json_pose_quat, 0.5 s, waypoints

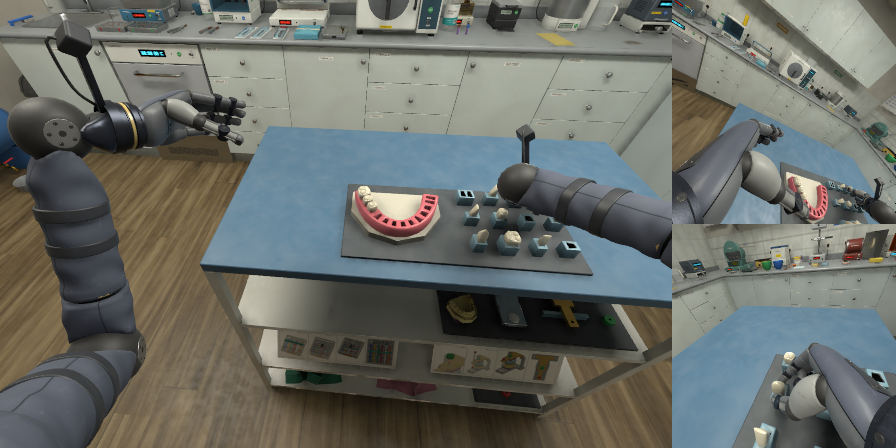R 730 -381 50, 67 0 -74, 1 -100 0, 7, tips 15 30 124, 15 61 126, 6 44 71, -10 40 62, -21 40 56. L 566 210 290, 26 -90 -35, -96 -29 5, 96, tips 15 12 123, 21 -106 124, 4 -106 125, -13 -107 122, -28 -104 102. Camera 130 8 525, 69 7 -72, 10 -100 0
{"right": {"position": [0.730, -0.381, 0.050], "rotation": [0.000, 0.933, 0.003, 0.359], "gripper": 0.007, "thumb": [0.015, 0.030, 0.124], "index": [0.015, 0.061, 0.126], "middle": [0.006, 0.044, 0.071], "ring": [-0.010, 0.040, 0.062], "little": [-0.021, 0.040, 0.056]}, "left": {"position": [0.566, 0.210, 0.290], "rotation": [0.357, 0.668, -0.476, 0.447], "gripper": 0.096, "thumb": [0.015, 0.012, 0.123], "index": [0.021, -0.106, 0.124], "middle": [0.004, -0.106, 0.125], "ring": [-0.013, -0.107, 0.122], "little": [-0.028, -0.104, 0.102]}}

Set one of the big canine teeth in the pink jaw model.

{"right": {"position": [0.729, -0.378, 0.098], "gripper": 0.000, "thumb": [0.016, 0.041, 0.122], "index": [0.017, 0.048, 0.122], "middle": [0.006, 0.044, 0.066], "ring": [-0.010, 0.041, 0.058], "little": [-0.021, 0.040, 0.053]}, "left": {"position": [0.566, 0.211, 0.290]}}
